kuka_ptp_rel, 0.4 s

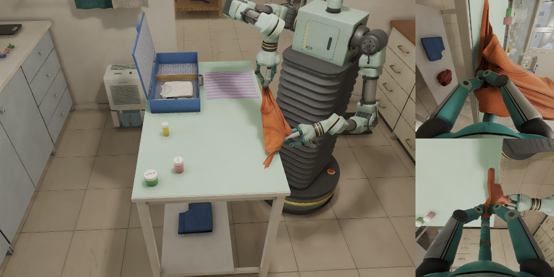R joints 111 17 -94 92 -108 109 114, 505 -32 1107, 4 1 -100, -25 97 0, 1, tips 0 -5 147, 7 8 148, -8 6 149. L joints 4 17 -10 115 -147 58 -16, 530 103 867, 71 -62 -33, 53 17 83, 18, tips 0 -10 141, -17 -6 138, -10 20 143. Torso joints 379. Base. Camera 1562 593 1855, -56 -50 -66, -66 75 -1

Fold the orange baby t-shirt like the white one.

R: PTP_REL {A1 -0.32, A2 -0.28, A3 -0.32, A4 -0.98, A5 -0.11, A6 -0.19, A7 -0.67}
R: GRIP(48.8)
L: PTP_REL {A1 2.56, A2 -0.75, A3 -0.14, A4 -2.62, A5 -2.27, A6 0.27, A7 0.84}
L: GRIP(53.1)
